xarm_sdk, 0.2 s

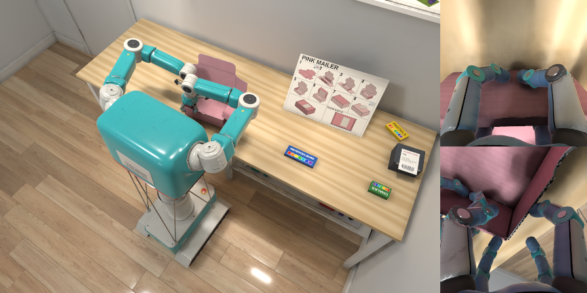R 336 93 82, 6 23 -97, -98 20 -1, 53, tips 0 -33 123, 33 0 123, 0 33 123, -31 0 124. L 413 139 25, 0 1 -100, 62 78 0, 13, tips 0 14 118, 15 0 118, 0 -12 116, -11 0 116. Base. Camera -380 -684 1322, 41 34 -84, 58 -82 -5
right.set_servo_cartesian([336.4, 93.5, 82.0, -179.4, 13.9, -101.2])
right.set_gripper_position(356)
right.move_thumb(0.0, -33.1, 123.4)
right.move_index(33.5, 0.0, 123.1)
right.move_middle(0.0, 33.1, 123.4)
right.move_ring(-31.3, 0.0, 123.7)
left.set_servo_cartesian([413.2, 139.2, 24.8, 179.7, -0.1, 141.4])
left.set_gripper_position(88)
left.move_thumb(0.0, 14.5, 117.8)
left.move_index(14.7, 0.0, 117.9)
left.move_middle(0.0, -11.9, 116.5)
left.move_ring(-10.9, 0.0, 116.5)
base.move(0.0, 0.0, 0.0)

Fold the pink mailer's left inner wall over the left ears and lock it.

right.set_servo_cartesian([337.8, 92.8, 78.7, -179.3, 13.7, -101.1])
right.move_thumb(0.0, -33.0, 123.3)
right.move_index(31.7, 0.0, 122.4)
right.move_middle(0.0, 33.2, 123.4)
right.move_ring(-33.0, 0.0, 123.8)
left.set_servo_cartesian([412.9, 139.8, 20.0, 179.7, -0.4, 141.3])
left.set_gripper_position(0)
left.move_thumb(0.0, 0.0, 108.1)
left.move_index(-10.3, 0.0, 100.0)
left.move_middle(0.0, 8.8, 101.7)
left.move_ring(9.9, 0.0, 100.6)
base.move(0.1, 0.0, 0.0)
